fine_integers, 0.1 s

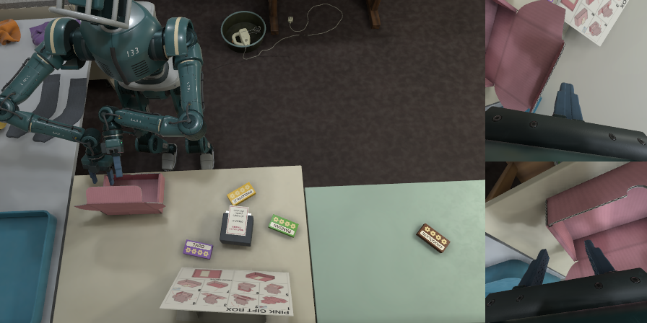R 462 -138 102, 53 -3 -85, 9 100 2, 62. L 498 7 300, 90 15 -42, 36 28 89, 0. Base. Camera 917 528 1512, -36 -7 -93, -4 100 -5
46228,-13820,10198,1204,25804,-81,6175,49789,746,30040,11922,17724,9441,0,0,0,0

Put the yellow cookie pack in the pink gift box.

44376,-13113,11427,3171,26039,-544,7600,50124,2983,31995,10651,18916,8586,18,0,-2,-1
